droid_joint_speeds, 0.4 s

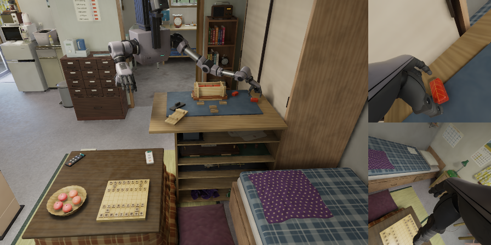R joints 58 26 95 27 -115 2, 592 -424 391, 0 0 -100, 100 0 0, 96, tips 15 -12 123, 26 105 124, 5 106 125, -16 106 122, -40 102 103. L joints 44 29 42 1 -59 35, 610 638 67, -1 -1 -100, -63 -77 1, 51, tips 15 -1 124, 25 -91 126, 5 -43 74, -11 -40 66, -27 -37 59. Torso joints 782. Base. Camera 1811 -836 914, -72 46 -52, 54 84 -1

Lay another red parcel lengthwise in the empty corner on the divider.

[0.00, 0.00, 0.00, 0.00, 0.00, 0.00, 0.00, 0.000, 0.000, 0.000, 0.000, 0.000, 0.000, 0.000, 0.000, 0.000, 0.000, 0.000, 0.000, 0.000, 0.000, 0.000, 0.01, 0.01, -0.04, -0.01, 0.04, 0.02, 0.47, 0.000, 0.000, 0.000, 0.000, 0.000, 0.000, 0.000, 0.000, 0.000, 0.000, 0.000, 0.000, 0.000, 0.000, 0.000, 0.000, 0.000, 0.000, 0.000]
